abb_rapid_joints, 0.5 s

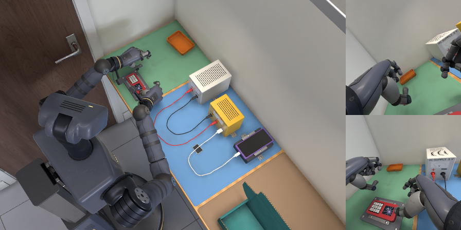R joints 28 -5 -65 94 -12 -61 98, 470 240 934, 16 72 -67, 99 -14 8, 38, tips 15 10 125, 15 83 126, 6 44 75, -10 40 66, -21 39 60. L joints -9 27 15 119 42 -41 -8, 532 341 970, 59 -10 -80, -80 9 -60, 23, tips 17 -20 107, 17 -73 108, 6 -44 75, -10 -40 67, -21 -39 60. Torso joints 743. Base. Camera 46 -470 2372, 27 33 -91, 78 -63 0
T_ROB_R: MoveAbsJ [28.4,-5.3,-65.0,94.1,-12.3,-60.7,98.3], vmax, fine, tool0;
T_ROB_R: g_MoveTo 38.5;
T_ROB_R: Set_thumb [15.3,10.1,124.7];
T_ROB_R: Set_index [15.3,83.3,125.6];
T_ROB_R: Set_middle [5.7,43.9,74.6];
T_ROB_R: Set_ring [-10.0,40.5,65.9];
T_ROB_R: Set_little [-21.0,38.7,59.7];
T_ROB_L: MoveAbsJ [-8.7,27.4,15.3,119.3,41.8,-40.7,-8.1], vmax, fine, tool0;
T_ROB_L: g_MoveTo 23.1;
T_ROB_L: Set_thumb [16.9,-20.4,106.6];
T_ROB_L: Set_index [16.7,-73.2,107.7];
T_ROB_L: Set_middle [6.1,-43.8,74.6];
T_ROB_L: Set_ring [-10.0,-40.3,66.6];
T_ROB_L: Set_little [-21.1,-39.1,59.6];
Set_torso [742.9];
Set_base [0.0,0.0,0.0];

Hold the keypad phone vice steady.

T_ROB_R: MoveAbsJ [35.1,-8.4,-73.5,87.4,-7.1,-63.2,106.7], vmax, fine, tool0;
T_ROB_R: g_MoveTo 38.8;
T_ROB_R: Set_thumb [15.3,9.9,124.7];
T_ROB_R: Set_index [15.3,83.5,125.6];
T_ROB_R: Set_middle [5.7,43.9,74.0];
T_ROB_R: Set_ring [-10.3,40.4,66.6];
T_ROB_R: Set_little [-21.4,38.4,59.7];
T_ROB_L: MoveAbsJ [-7.6,29.4,16.4,117.1,41.8,-41.9,-8.3], vmax, fine, tool0;
T_ROB_L: g_MoveTo 22.8;
T_ROB_L: Set_thumb [16.8,-20.3,106.6];
T_ROB_L: Set_index [16.7,-72.8,108.0];
T_ROB_L: Set_middle [6.1,-43.8,74.0];
T_ROB_L: Set_little [-20.9,-38.9,59.7];
